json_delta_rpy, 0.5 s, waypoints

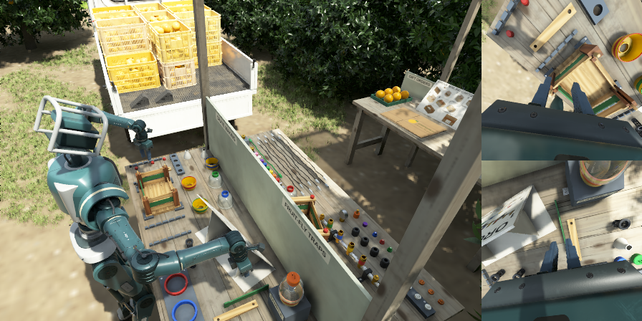R 403 -621 217, 19 -5 -98, -21 -98 0, 16. L 387 328 215, 0 0 -100, 37 -93 0, 40. Base. Camera -19 -1171 1297, 47 64 -61, 81 -59 0

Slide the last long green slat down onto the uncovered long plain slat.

{"right": {"position": {"x": 2.3, "y": 2.6, "z": -158.3}, "rotation": {"roll": 0.0, "pitch": 0.0, "yaw": 0.3}}, "left": {"position": {"x": 0.1, "y": 0.0, "z": 0.0}}}
